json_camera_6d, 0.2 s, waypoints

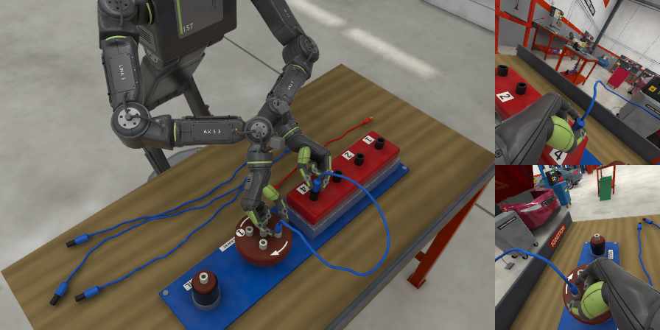R 69 139 1029, 58 78 22, -73 62 -29, 16, tips 15 25 124, 15 69 125, 6 44 74, -10 41 66, -21 39 59. L 170 50 1087, -1 97 -26, -100 -1 0, 2, tips 17 -35 123, 16 -60 125, 7 -45 63, -10 -42 56, -22 -42 51. Base. Camera 1004, 0 -66 -76
{"right": {"position": [0.069, 0.139, 1.029], "rotation": [0.361, -0.011, -0.932, -0.727, 0.623, -0.289], "gripper": 0.016, "thumb": [0.015, 0.025, 0.124], "index": [0.015, 0.069, 0.125], "middle": [0.006, 0.044, 0.074], "ring": [-0.010, 0.041, 0.066], "little": [-0.021, 0.039, 0.059]}, "left": {"position": [0.170, 0.050, 1.087], "rotation": [0.003, -0.259, -0.966, -1.000, -0.008, -0.001], "gripper": 0.002, "thumb": [0.017, -0.035, 0.123], "index": [0.016, -0.060, 0.125], "middle": [0.007, -0.045, 0.063], "ring": [-0.010, -0.042, 0.056], "little": [-0.022, -0.042, 0.051]}, "base": [0.000, 0.000, 0.000]}

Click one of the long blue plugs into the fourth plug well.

{"right": {"position": [0.070, 0.139, 1.029], "rotation": [0.362, -0.010, -0.932, -0.727, 0.623, -0.289], "gripper": 0.016, "thumb": [0.015, 0.026, 0.124], "index": [0.015, 0.069, 0.125], "middle": [0.006, 0.044, 0.074], "ring": [-0.010, 0.041, 0.066], "little": [-0.022, 0.039, 0.059]}, "left": {"position": [0.169, 0.055, 1.095], "rotation": [0.007, -0.247, -0.969, -1.000, -0.010, -0.005], "gripper": 0.000, "thumb": [0.021, -0.073, 0.102], "index": [0.025, -0.019, 0.099], "middle": [0.007, -0.045, 0.063], "ring": [-0.010, -0.043, 0.055], "little": [-0.022, -0.042, 0.051]}, "base": [0.000, 0.000, 0.000]}
